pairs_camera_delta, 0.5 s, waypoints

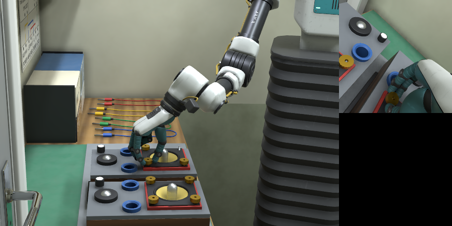R -55 118 1344, -3 94 33, -98 4 -21, 15, tips 15 31 124, 23 62 125, 6 61 124, -10 42 56, -22 41 51. Base. Camera 697, 4 -94 -34

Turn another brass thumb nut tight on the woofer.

position x=-2 y=+0 z=+0 rotation rx=+0.8 ry=-6.5 rz=-2.3 grip=+9 thumb thumb_x=-1 thumb_y=-5 thumb_z=+0 index index_x=+0 index_y=+5 index_z=+0 middle middle_x=+0 middle_y=+5 middle_z=+0 ring ring_x=+0 ring_y=-1 ring_z=+1 little little_x=+1 little_y=-1 little_z=+0 | base forward=+0 left=+0 turn_left=+0.0
